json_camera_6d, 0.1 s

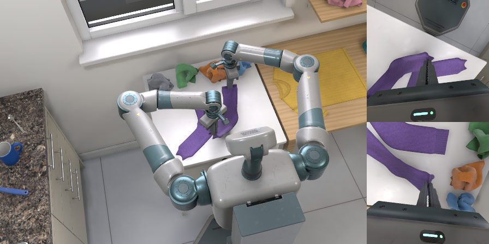R 232 -184 2047, 8 52 85, -21 -82 53, 5. L 143 46 1914, 9 52 85, -70 64 -32, 3. Base. Camera 2536, -8 -52 -85
{"right": {"position": [0.232, -0.184, 2.047], "rotation": [-0.974, 0.221, -0.040, -0.209, -0.823, 0.528], "gripper": 0.005}, "left": {"position": [0.143, 0.046, 1.914], "rotation": [0.707, 0.571, -0.417, -0.702, 0.638, -0.317], "gripper": 0.003}, "base": [0.000, 0.000, 0.000]}

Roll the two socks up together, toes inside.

{"right": {"position": [0.186, -0.173, 2.045], "rotation": [-0.970, 0.236, -0.050, -0.227, -0.821, 0.524], "gripper": 0.006}, "left": {"position": [0.103, 0.058, 1.911], "rotation": [0.720, 0.561, -0.408, -0.690, 0.644, -0.331], "gripper": 0.005}, "base": [0.000, 0.000, 0.000]}
